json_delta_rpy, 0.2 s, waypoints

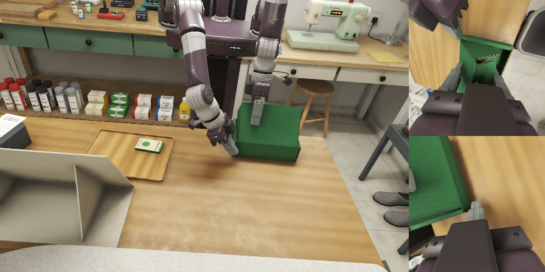R 557 91 864, 0 54 -84, 99 -14 -8, 0. L 463 150 939, 27 -2 -96, -96 -1 -27, 65. Base. Camera 1263 18 1473, -78 -3 -62, -9 99 7

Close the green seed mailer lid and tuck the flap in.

{"right": {"position": {"x": 1.1, "y": 0.1, "z": -0.7}, "rotation": {"roll": 0.0, "pitch": 0.1, "yaw": 0.0}, "grip": 0.01}, "left": {"position": {"x": -7.3, "y": -0.9, "z": -21.8}, "rotation": {"roll": -0.1, "pitch": 2.6, "yaw": 0.0}, "grip": 0.62}, "base": {"forward": -0.1, "left": 0.2, "turn_left": 0.0}}
